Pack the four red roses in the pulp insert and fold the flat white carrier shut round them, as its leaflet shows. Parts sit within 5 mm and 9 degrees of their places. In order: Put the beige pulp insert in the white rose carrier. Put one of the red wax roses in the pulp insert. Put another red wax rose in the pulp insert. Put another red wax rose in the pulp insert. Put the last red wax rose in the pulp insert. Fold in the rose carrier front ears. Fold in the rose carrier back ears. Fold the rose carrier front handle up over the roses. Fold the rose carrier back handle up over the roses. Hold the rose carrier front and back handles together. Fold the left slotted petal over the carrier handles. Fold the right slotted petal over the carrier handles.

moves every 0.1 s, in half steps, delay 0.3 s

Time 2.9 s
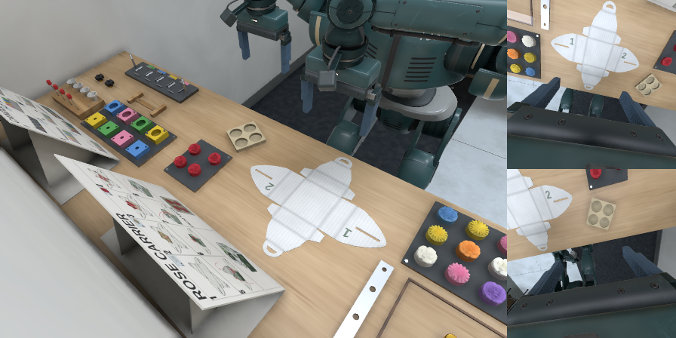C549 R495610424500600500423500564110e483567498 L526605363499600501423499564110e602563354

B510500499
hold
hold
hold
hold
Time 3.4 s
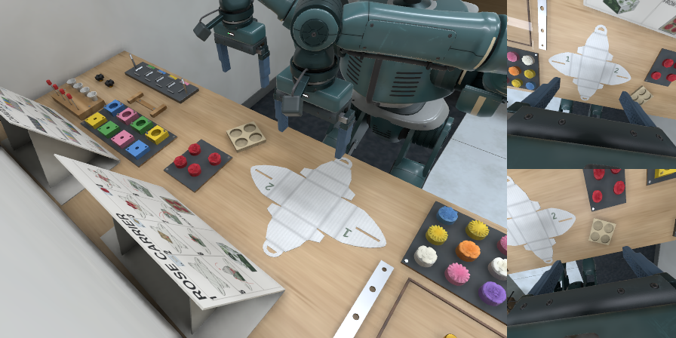C549 R485610414500600501423500564110e472567487 L516605354499600501424499565110e589563341

hold
hold
R496516505500508500500 L514508497
R492538510500518500500 L532520492500500500493
R488566517500530500500e480544520 L555534488
R483586524500542500500 L574546482500500500493
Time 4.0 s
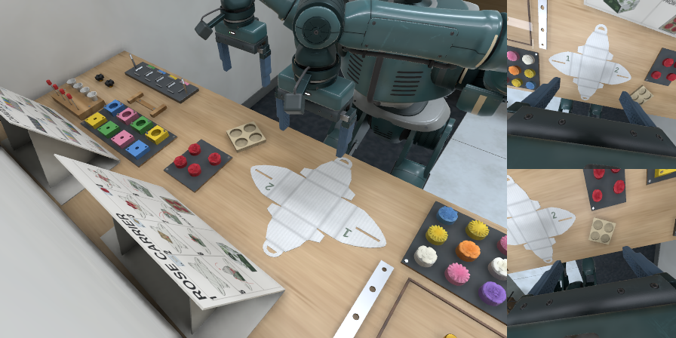C549 R485610415500600500424500565110e472567487 L516606354499600501424499565110e590563341

R480598527500546500500 L586552480
R480602525500542500500e481566529 L594556481500500500494e589520464
R484596520500530500500 L592556480e589522470
R489588513499520502500 L592554480501500498495e588530474
R493578508499510502500e488546509 L592556480e588536479
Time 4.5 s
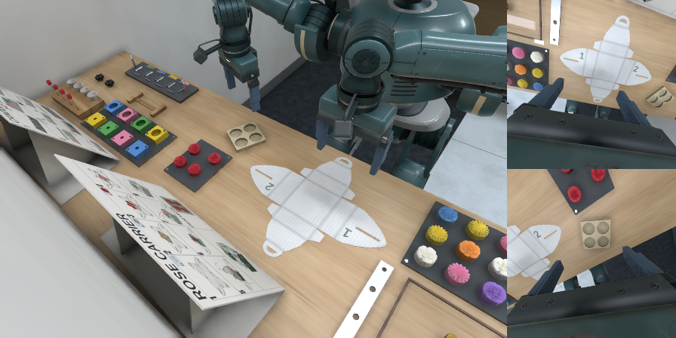C549 R481632420500600500450500587110e468578493 L535617350499600500424499565094e606567331

R496572505e488550504 L593556478501500498495e590540486
R497554503 L588554480e588542491
R499534502 L581548482
R499516502 L562536486
L539524491
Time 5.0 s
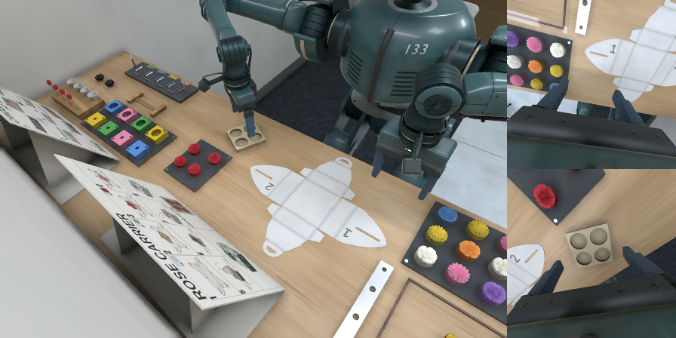C549 R479655423500600500462500592110e464593496 L560633344499600500424499565082e631575325

R500500500 L518512496
L507504498498500499497
L500500500498500499497
hold
hold
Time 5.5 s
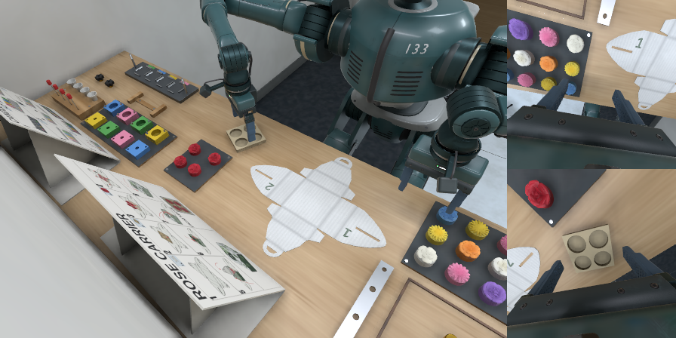C549 R479658424500600500461500592110e464594496 L572640341500600500424499565082e646584325

L500500500
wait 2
R500506500
R499512497
R499520497
R499528497500498500500
R501530498e495520496
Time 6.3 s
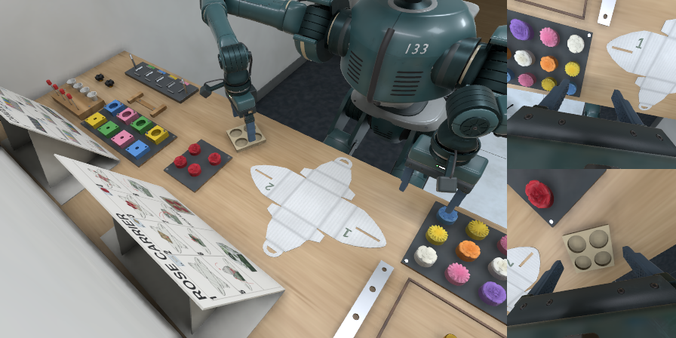C549 R479658423500600500461500592110e464594496 L572640341500600500424500565079e646584325

R501530498
R500522500
R500512500
R500506500
hold
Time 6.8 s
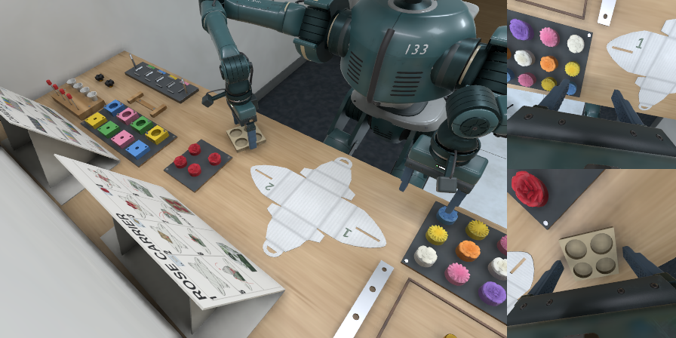C549 R479665423500600500460500592110e463598495 L572640341500600500424500565079e646584325

hold
R500500500500500500476
hold
hold
hold
hold
